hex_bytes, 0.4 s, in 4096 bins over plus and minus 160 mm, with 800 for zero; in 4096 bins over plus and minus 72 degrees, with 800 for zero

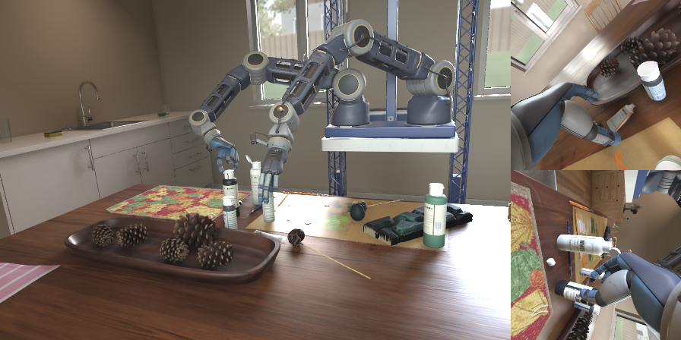R -116 286 1207, -6 79 -62, 99 -5 -17, 15, tips 12 20 104, 13 59 106, 6 36 63, -9 34 56. L 11 293 927, -12 99 3, 26 0 97, 72, tips 13 3 104, 20 -82 105, 5 -82 105, -9 -34 55. Camera 416, -2 24 97, 100 7 0

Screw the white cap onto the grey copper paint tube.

99A8E8A637C37D2752CFE80080080080080080080080080080080080084C7DDA847FE80D7F51CC800800800800800800800800800800800800
